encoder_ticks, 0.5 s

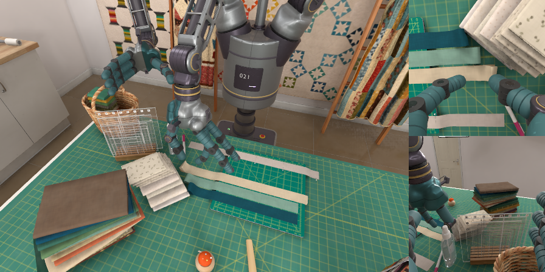R joints 50 36 1 133 107 74 -97, 643 -351 270, 91 40 -7, 40 -91 -1, 202, tips 0 -119 232, 37 116 235, 0 116 235, -37 116 235. L joints -45 69 -36 82 10 34 105, 786 -98 79, 21 7 -97, -7 -99 -9, 41, tips 0 36 232, 37 -164 207, 0 -33 235, -37 -164 207. Torso joints 246. Camera 1299 134 718, -68 -23 -69, -32 95 0
2614,2454,2062,3562,3269,2890,941,202,0,-119,232,37,116,235,0,116,235,-37,116,235,1540,2833,1644,2985,2165,2437,3238,41,0,36,232,37,-164,207,0,-33,235,-37,-164,207,246

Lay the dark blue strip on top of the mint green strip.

2614,2453,2062,3562,3269,2890,941,202,0,-119,232,37,116,235,0,116,235,-37,116,235,1621,2874,1633,2823,2112,2605,3151,40,0,35,232,37,-164,206,0,-33,234,-37,-164,207,246
